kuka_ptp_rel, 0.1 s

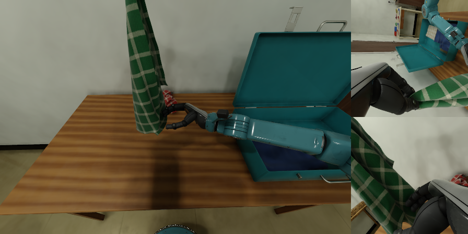R joints 74 45 -85 115 32 -6 119, 470 28 231, -23 95 -21, 97 24 0, 50, tips 15 14 124, 21 79 125, 4 79 126. L joints 120 21 -41 87 85 -97 -33, 495 77 588, 67 2 -74, -2 100 0, 0, tips 14 -40 125, 21 -51 126, 4 -50 125. Torso joints 252. Base. Head 0 46. Camera 171 0 548, 70 0 -72, 0 -100 0

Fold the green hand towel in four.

R: PTP_REL {A1 -0.37, A2 -0.10, A3 0.36, A4 -0.30, A5 3.81, A6 0.05, A7 -3.97}
R: GRIP(50.1)
L: PTP_REL {A1 -0.62, A2 -0.56, A3 0.86, A4 -0.16, A5 -0.83, A6 -0.61, A7 -0.28}
L: GRIP(0.3)
SET_torso({t1 1.0})
